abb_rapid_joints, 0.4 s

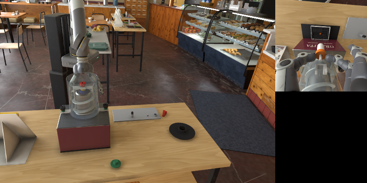R joints 60 18 0 118 -10 40 -95, 311 -438 228, 9 -14 -99, 91 41 2, 27, tips 0 -27 158, 30 95 176, 0 23 160, -30 94 177. Torso joints 773. Base. Camera 800 -1384 787, -16 87 -47, 97 21 6
MoveAbsJ [60.4,17.8,-0.1,117.9,-9.6,40.4,-95.4], vmax, fine, tool0;
g_MoveTo 26.9;
Set_thumb [0.0,-27.0,157.6];
Set_index [30.3,95.0,175.7];
Set_middle [0.0,23.1,159.9];
Set_ring [-30.3,94.5,176.5];
Set_torso [772.7];
Set_base [0.0,0.0,0.0];

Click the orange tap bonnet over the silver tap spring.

MoveAbsJ [60.3,17.7,-0.1,117.9,-9.7,40.4,-95.4], vmax, fine, tool0;
g_MoveTo 37.3;
Set_thumb [0.0,-32.9,156.9];
Set_index [30.3,105.1,170.5];
Set_middle [0.0,28.7,158.7];
Set_ring [-30.3,104.5,171.5];
Set_base [-0.1,0.0,0.0];
